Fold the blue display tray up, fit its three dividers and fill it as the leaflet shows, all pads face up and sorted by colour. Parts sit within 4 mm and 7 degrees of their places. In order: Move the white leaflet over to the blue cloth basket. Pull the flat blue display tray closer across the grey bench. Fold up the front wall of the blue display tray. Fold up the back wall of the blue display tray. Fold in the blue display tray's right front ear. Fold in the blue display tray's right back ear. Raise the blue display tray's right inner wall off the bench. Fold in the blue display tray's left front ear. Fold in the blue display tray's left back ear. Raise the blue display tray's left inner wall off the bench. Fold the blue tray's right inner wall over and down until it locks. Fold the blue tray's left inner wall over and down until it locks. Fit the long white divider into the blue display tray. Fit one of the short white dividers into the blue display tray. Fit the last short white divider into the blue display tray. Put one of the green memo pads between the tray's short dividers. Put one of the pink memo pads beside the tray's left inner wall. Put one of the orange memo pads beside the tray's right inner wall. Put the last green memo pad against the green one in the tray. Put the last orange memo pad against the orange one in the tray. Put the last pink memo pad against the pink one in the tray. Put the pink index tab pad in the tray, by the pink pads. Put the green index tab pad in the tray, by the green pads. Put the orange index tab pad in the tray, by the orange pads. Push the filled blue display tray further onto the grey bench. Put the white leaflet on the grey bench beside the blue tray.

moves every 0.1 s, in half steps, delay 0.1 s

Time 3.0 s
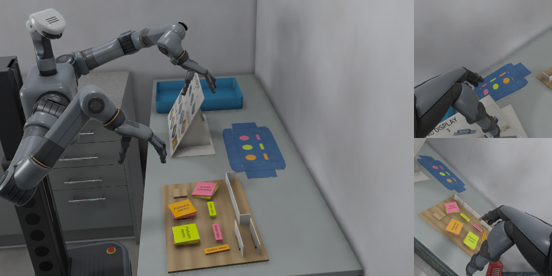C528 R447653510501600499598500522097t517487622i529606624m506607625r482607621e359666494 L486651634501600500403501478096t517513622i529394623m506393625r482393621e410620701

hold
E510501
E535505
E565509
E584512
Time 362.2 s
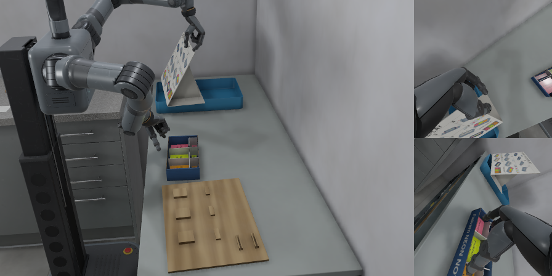C528 R447702621541591499509498600071t517487622i529605624m506544575r487540567e444604529 L477627710460591492410460484009t517472624i525435625m506456575r487460567e387577738

R502556494506486496500
R508558500
R510556502
R508552502e500540508
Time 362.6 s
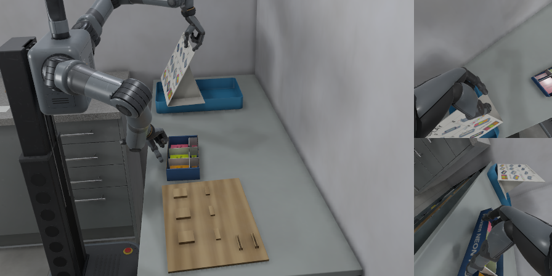C528 R448715620543590503503495600071t517487622i529605624m506544575r487540567e442616527 L477627710460591492410460484009t517472624i525435625m506456575r487460567e387577738

R504532500
R502510500
hold
hold
hold
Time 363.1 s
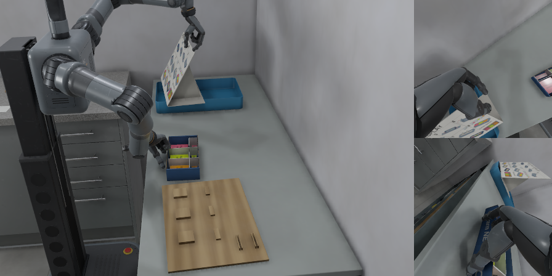C528 R448719621543590503503495600071t517487622i529605624m506544575r487540567e442619528 L477627710460591492410460484009t517472624i525435625m506456575r487460567e387577738

hold
R500498498
L502498498
hold
hold
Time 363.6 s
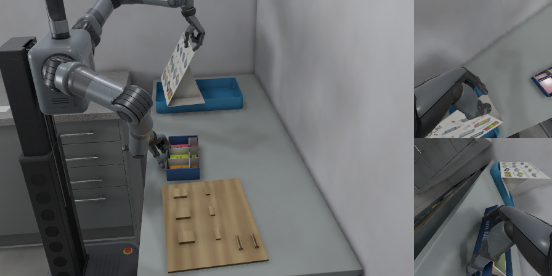C528 R448719620543590503503495600071t517487622i529605624m506544575r487540567e442619528 L477627710460591492410460484009t517472624i525435625m506456575r487460567e387577738

hold
R504500500500498500500
R508500500
R510500500
R508500500
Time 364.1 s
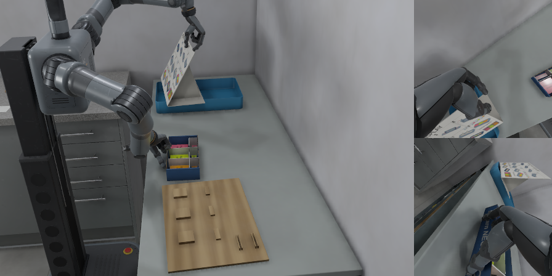C528 R450719620543590504502495600071t517487622i529605624m506544575r487540567e442619527 L477627710460591492410460484009t517472624i525435625m506456575r487460567e387577738

R508500500
R508500502
R508500502
R508500500
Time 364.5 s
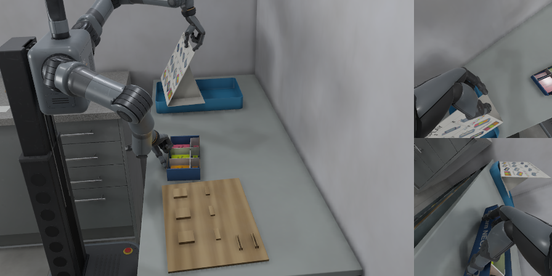C528 R451719621543590504502495600071t517487622i529605624m506544575r487540567e442618528 L477627710460591492410460484009t517472624i525435625m506456575r487460567e387577738

R516500500
R524500501
R532500503m500500501
R538500503
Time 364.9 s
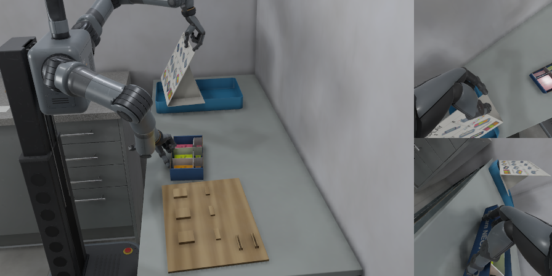C528 R456719621543590504502495600071t517487622i529605624m506544575r487540567e442618528 L477627710460591492410460484009t517472624i525435625m506456575r487460567e387577738

R544500503500498500500e504494506
R548500503
R550500504m500501500
R548500505
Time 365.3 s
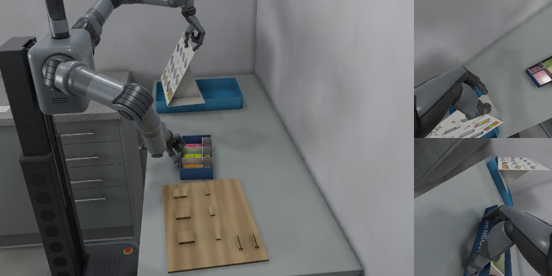C528 R466719622543590504501495600071t517487622i529605624m506544576r487540567e443618529 L477627710460592492410460484009t517472624i525435625m506456575r487460567e387577738

R548500505500498500500
R548500505 L500500500
R548500503m500500499
R550500502
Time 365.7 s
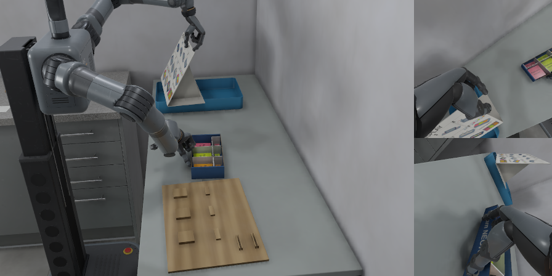C528 R477719622543590504500495600072t517487622i529605624m506544575r487540567e443620530 L477627710460592492410460484009t517472624i525435625m506456575r487460567e387577738

R550500502
R548500505500498500500m500499500
R548500505
R550500502
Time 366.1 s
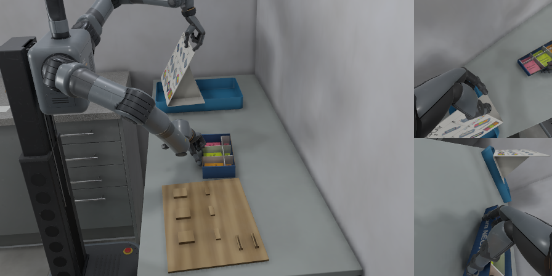C528 R488719623542590505499495600071t517487622i529605624m506544575r487540567e444623532 L477627710460592492410460484009t517472624i525435625m506456575r487460567e387577738

R550500502
R548500505502498500500
R544500503
R540500503
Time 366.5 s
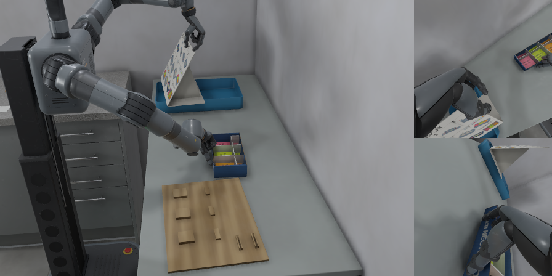C528 R498719624542590506498495600071t517487622i529605624m506544575r487540567e444627534 L477627710460592492410460484009t517472624i525435625m506456575r487460567e387577738

R534500503
R526500503
R516500502
R508500500
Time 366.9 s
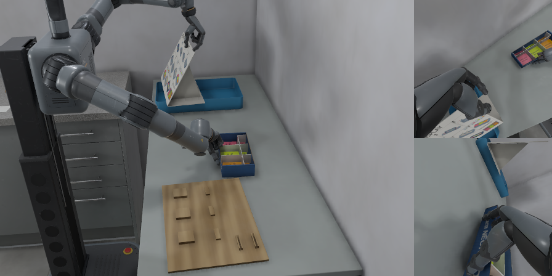C528 R504719624542590506498495600071t517487622i529605624m506543575r487540567e444629537 L477627710460591492410460484009t517472624i525435625m506456575r487460567e387577738

R490498498
R474492497
R472470497
R480444499
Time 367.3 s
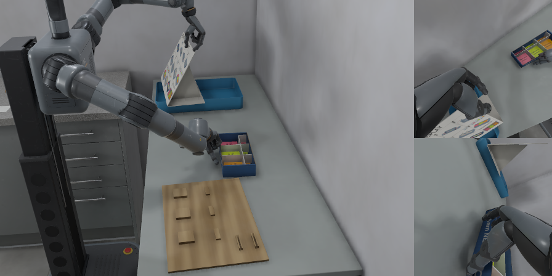C528 R501716624543590506498495600071t517487622i529605624m506543575r487540567e445625535 L477627710460591492410460484009t517472624i525435625m506456575r487460567e387577738

R488430500
R492426500
R492424496
R488426486500504502500
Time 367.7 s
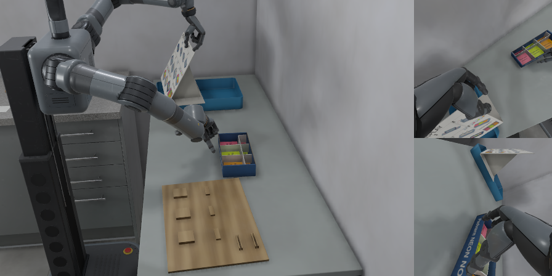C528 R498700624543590506498494600071t517487622i529605624m506543575r487540567e446609532 L477627710460591492410460484009t517472624i525435625m506456575r487460567e387577738

R479438457500516508500
R472456429502528514500
R467472411502534516500
R463484401503538518500
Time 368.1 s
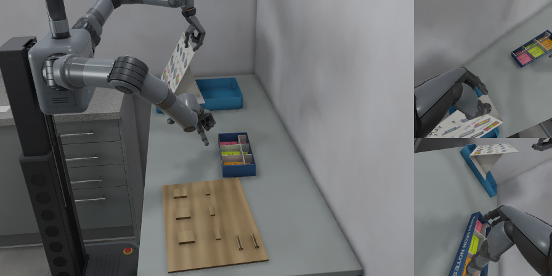C528 R492690610536593500517494598071t517487622i529605624m506543575r487540567e439593524 L477627710460591492410460484009t517472624i525435625m506456575r487460567e387577738

R463488399505540518500
R465490401503538518500e445454458
R467490407503534518500e447454468
R471490413502534516500e445462468
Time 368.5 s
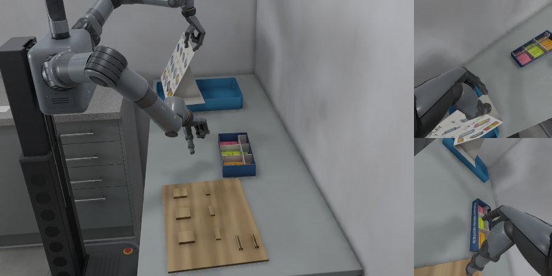C528 R484687588522597495545495589071t517487622i529605624m506543575r487540567e427583513 L477627710460591492410460484009t517472624i525435625m506456575r487460567e387577738

R478492427502530514500e443484462
R480494443500522510500e447502462
R480498451498518508500e451506465
R483498453498516508500e453506471
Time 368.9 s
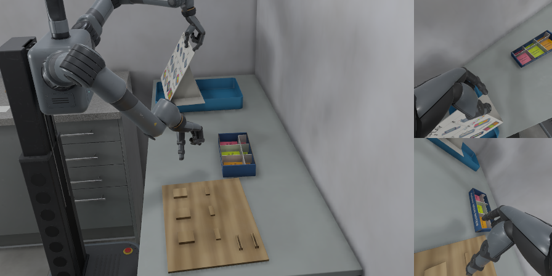C528 R479685574513599493561498579071t517487622i529605624m506543575r487540567e414582505 L477627710460591492410460484009t517472624i525435625m506456575r487460567e387577738

R482496449500518510500e447506474
R476492429500528512500
R467490409502536516500
R461490399503538518500
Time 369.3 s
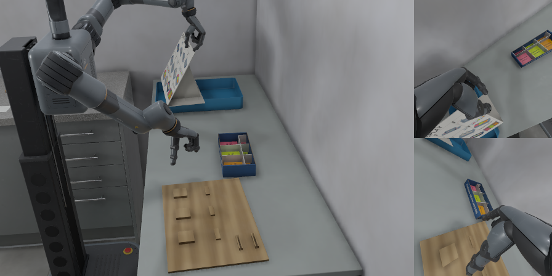C528 R474684559503600493576503565071t517487622i529605624m506543575r487540567e397586497 L477627710460591492410459484009t517472624i525435625m506456575r487460567e387577738

R463490407503534518500e401532477
R478494447500520512500e446516492
R495498482498508504500e488502500
hold
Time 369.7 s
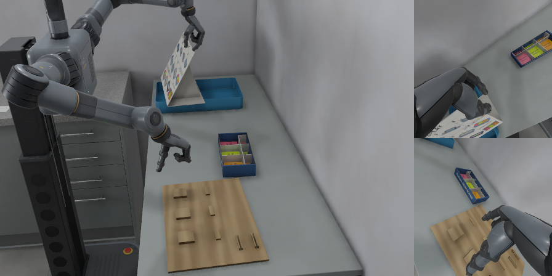C528 R468682546493600495585508552071t517487622i529605624m506543575r487540567e384590494 L477627709460592492410460484009t517472624i525435625m506456575r487460567e387577738

hold
hold
R500498498 Lt500505501i501493502m500500505r500500501
Lt499518502i502481503m500494523r500500516
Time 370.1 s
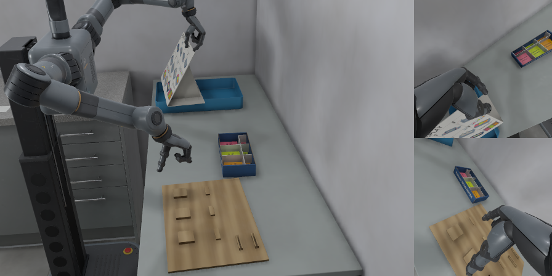C528 R468682546493600494585509551071t517487622i529605624m506543575r487540567e384590494 L477627710460591492410460484011t517473624i525434625m506457576r487460567e387577738

Lt500531500i503466500m500470543r500485541
Lt500534498i503467497m500446542r497456552
Lt501525496i502478496m500449524r495441537
Lt500513497m500466507r496448513
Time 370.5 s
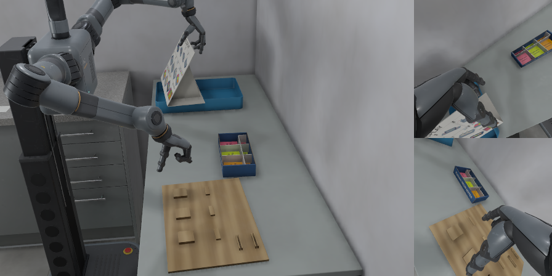C528 R469682546493600494585509551071t517487622i529605624m506543575r487540567e384590494 L477627710460591492410460484089t517509623i529397624m506410625r485423622e387577738

Lm500483500
Lr499488498
L498500510t500494502i500503501m500503499r500501499
L496498550t500489501i499509501m500511499r501509499
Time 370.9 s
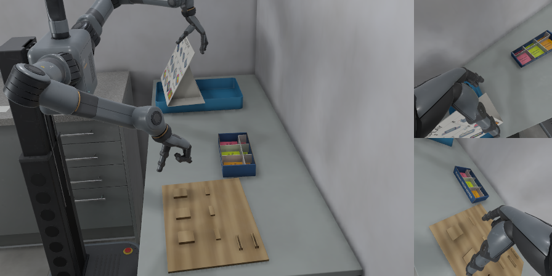C528 R469682546493600494585509551071t517487622i529605624m506543575r487540567e384590494 L477627711460592492410460484096t517512622i529395624m506395625r482395621e387577738

L493496590t500489502i499511501m500511500r501511500
L491496606t500488500i499512500m500512500r501511500
L491496608t500489500i499511500m500512500r501512500
L491496606t500490500i499511500m500512500r501511500
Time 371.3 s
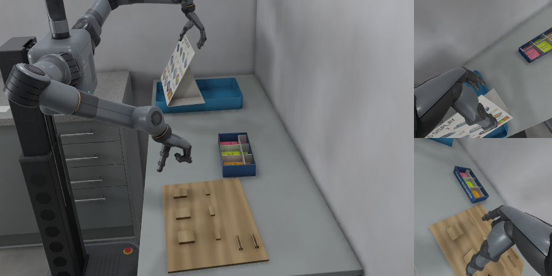C528 R469682546493600494585509551071t517487622i529605624m506543575r487540567e384590494 L475626732460591492410460484069t517496624i527410625m506411625r484410621e383579740

L491494604t500489500i499511500m500511500r501511500e494500500
L491494604t500498500i500501500m500501500r500505500e500496498
L493494604t500495500i500501500m500501500r500504500
L491496606t500499500i500503500m500502500
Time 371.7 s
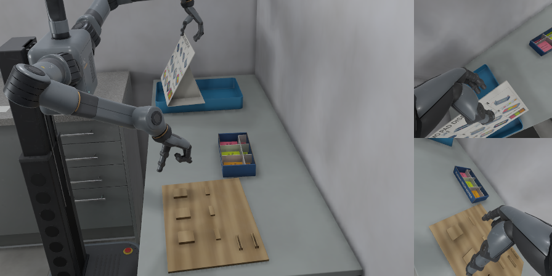C528 R469682546493600494585509551071t517487622i529605624m506543575r487540567e384590494 L473625755460591492410459484055t517489624i527417625m506418625r484420621e383579740

L491496606t500497500m500504500
L491500602502500500500t500500499i500501500m500501500
L491510592t500494500i500502500m500502500
L490530568502500504500t500498500i500501500m500501500
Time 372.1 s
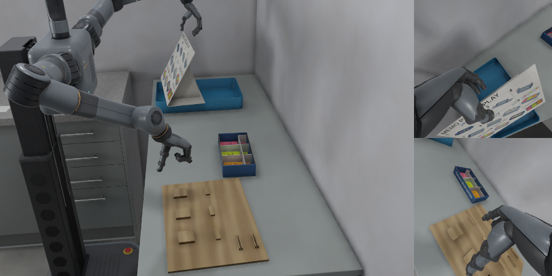C528 R469682546493600494585509551071t517487622i529605624m506543575r487540567e384590494 L471626778460591492410459484049t517486623i527420625m506421625r485421621e390581739

L487550544500500506500t500497500i500503500
L487560520500500506500t500501500i500501500
L486562504500500504500
L488562498500500504500i500499500e492506504
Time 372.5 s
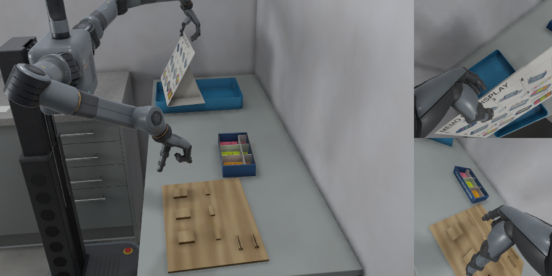C528 R469682546493600494585509551071t517487622i529605624m506543575r487540567e384590494 L468638784456589492412455485045t517484624i526422625m506422625r485421621e392584739

L488556498500500504500
L496532496
hold
L500500500500500500500
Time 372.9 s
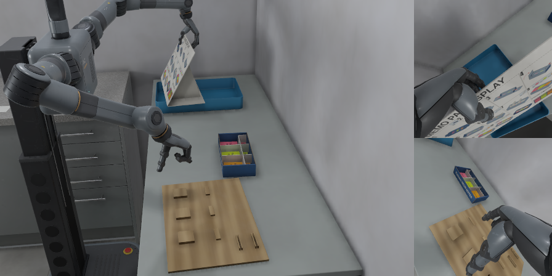C528 R469682546493600494585509551071t517487622i529605624m506543575r487540567e384590494 L467646783454589492413454485046t517484624i526422625m506422625r485421621e392585739

hold
Lt500497500i500504500m500503500r500504500
Lt500495500i499505500m500505500r500505500
Li499505500m500505500r500505500
Lt500496500i499506500m500505500r500505500
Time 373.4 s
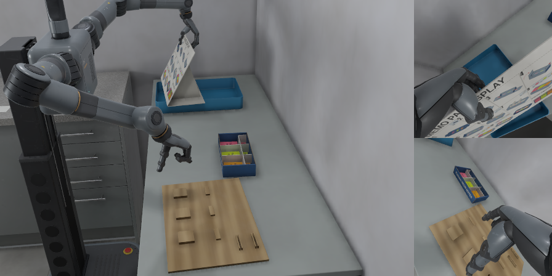C528 R469682546493600494585509551071t517487622i529605624m506543575r487540567e384590494 L467646783454589492413454485039t517481624i526426625m506425625r485425621e392585739

Lt500496500i499506500m500505500r500505500
Lt500496500i499506500m500505500r500505500
Lt500496500i499506500m500505500r500506500
Lt500496500i499506500m500505500r500506500
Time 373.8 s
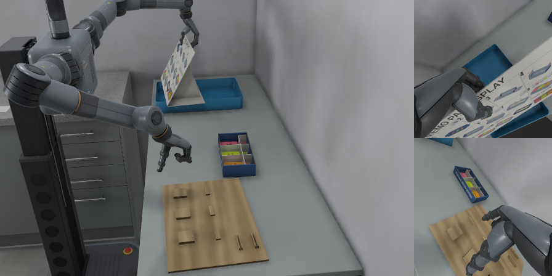C528 R469682546493600494585509551071t517487622i529605624m506543575r487540567e384590494 L467646783454589492413454485028t517477624i525433625m506431625r485431621e392585739

Lt500495500i499507500m500505500r500506500
Lt500495500i499507500m500505500r501506500
Lt500495500i499507500m500505500r501506500
Lt500495500i500502499m500505500r501506500
